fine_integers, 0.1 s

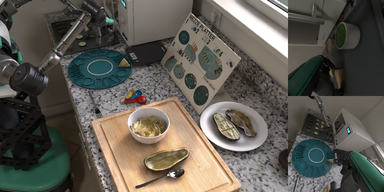R 471 -331 290, 0 0 -100, 50 87 0, 29, tips 16 16 107, 16 78 108, 6 43 75, -10 41 66, -21 39 59. L 534 191 16, -43 51 -75, -76 -65 -1, 34, tips 13 -13 124, 14 -79 125, 6 -45 63, -10 -43 56, -22 -41 51. Base. Camera 211 -1401 973, 29 68 -67, 92 -39 0
47137,-33075,29008,-8086,-30338,65,2936,1557,1615,10717,1637,7780,10773,614,4323,7459,-968,4056,6572,-2144,3892,5930,53406,19121,1586,-24423,11184,9166,3394,1272,-1290,12446,1422,-7885,12515,603,-4482,6304,-1013,-4325,5557,-2188,-4139,5100,0,0,0

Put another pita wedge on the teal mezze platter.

47173,-33042,28996,-8085,-30333,64,2900,1526,1677,10712,1635,7782,10769,614,4320,7415,-971,4061,6501,-2115,3893,5884,53385,19170,1370,-22964,11807,10080,1850,1672,-2590,12346,1591,-6652,12360,605,-4491,6306,-1027,-4357,5530,-2145,-4137,5103,7,-5,0
